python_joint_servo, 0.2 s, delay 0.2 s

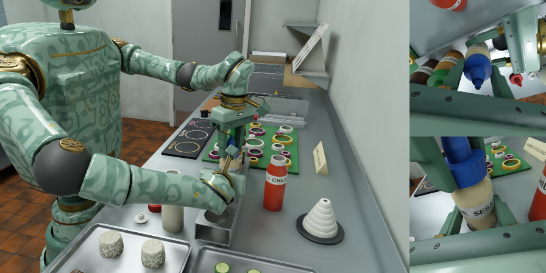R joints 80 34 -100 74 -25 51 -117, 541 -37 965, 1 95 -30, 100 -1 -1, 53. L joints 85 -7 -62 57 115 -136 -108, 541 -40 1040, 0 0 -100, -58 -81 0, 47. Torso joints 343. Base. Camera 648 -761 1387, -22 89 -39, 97 25 2
right.servo_j([1.398, 0.600, -1.741, 1.295, -0.437, 0.894, -2.035])
right.gripper.move(0.053)
left.servo_j([1.491, -0.117, -1.085, 0.989, 2.013, -2.382, -1.879])
left.gripper.move(0.047)
torso.move(0.343)
base.move(0.000, 0.000, 0.000)

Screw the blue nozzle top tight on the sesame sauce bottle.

right.servo_j([1.401, 0.596, -1.743, 1.290, -0.442, 0.907, -2.040])
right.gripper.move(0.047)
left.servo_j([1.465, -0.121, -1.039, 1.005, 1.992, -2.423, -2.149])
left.gripper.move(0.040)
